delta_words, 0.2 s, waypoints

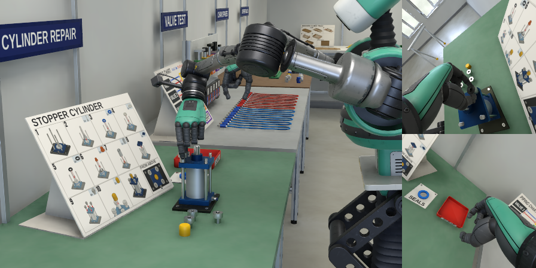R 113 294 1867, 0 100 0, -98 0 21, 23, tips 15 20 124, 15 73 125, 6 44 75, -10 40 66, -22 39 60. L -43 379 1474, -1 100 0, 12 0 99, 9, tips 15 -30 124, 16 -64 125, 7 -45 63, -10 -42 56, -22 -42 51. Base. Camera 525, 0 22 98, 100 0 0

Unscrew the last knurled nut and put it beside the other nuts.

R away 1 cw 1 close 1t500499500i500499500m501500500r500500500l500500500 L left 2 up 4 cw 25 open 1t499502500i500499500r500499499l500500500 B500500500
